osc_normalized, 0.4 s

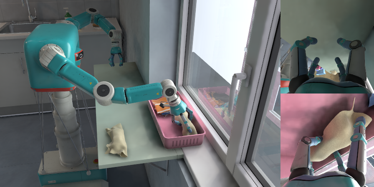R 664 -471 47, 44 1 -90, 90 4 44, 38, tips 0 -24 123, 85 0 117, 0 27 124, -84 0 118. L 371 246 89, -1 -35 -94, 85 49 -19, 69, tips 0 41 123, 42 0 123, 0 -41 123, -41 0 123. Base. Camera 305 -1492 768, 12 88 -47, 99 -14 -1

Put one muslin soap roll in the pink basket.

[-0.017, 0.000, -0.054, -0.004, 0.015, -0.001, 0.63, 0.000, 0.000, 0.000, 0.000, 0.000, 0.000, 0.000, 0.000, 0.000, 0.000, 0.000, 0.000, 0.000, 0.000, 0.000, 0.000, 0.000, 0.000, -0.10, 0.000, 0.000, 0.000, 0.000, 0.000, 0.000, 0.000, 0.000, 0.000, 0.000, 0.000, 0.000, 0.000, 0.000, 0.000]
